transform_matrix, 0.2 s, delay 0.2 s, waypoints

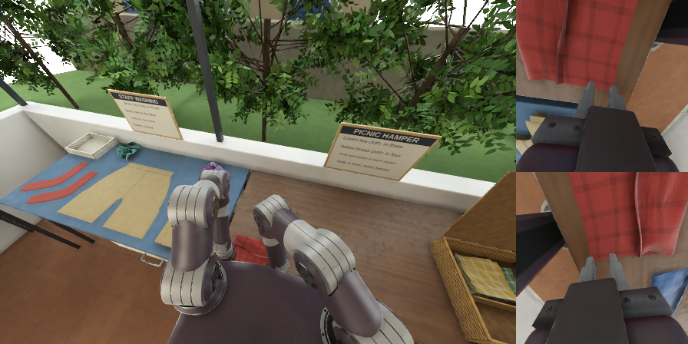R 209 -7 43, 0 0 -100, 100 -3 0, 28. L 219 224 42, 1 0 -100, -100 3 -1, 28. Base. Head 15 48. Camera 18 22 960, 64 17 -74, 26 -97 0
right matrix: 0.034 0.999 0.004 0.209 0.999 -0.034 -0.004 -0.007 -0.003 0.004 -1.000 0.043; gripper: 0.028
left matrix: -0.030 -1.000 0.007 0.219 -1.000 0.030 -0.001 0.224 0.001 -0.007 -1.000 0.042; gripper: 0.028
base: 0.000 0.000 0.000
head: 0.262 0.839

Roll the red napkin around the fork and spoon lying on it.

right matrix: 0.034 0.999 0.013 0.202 0.999 -0.034 0.002 -0.003 0.002 0.013 -1.000 0.024
left matrix: -0.029 -0.999 0.016 0.209 -1.000 0.029 -0.002 0.224 0.002 -0.016 -1.000 0.023
base: 0.001 0.000 0.000
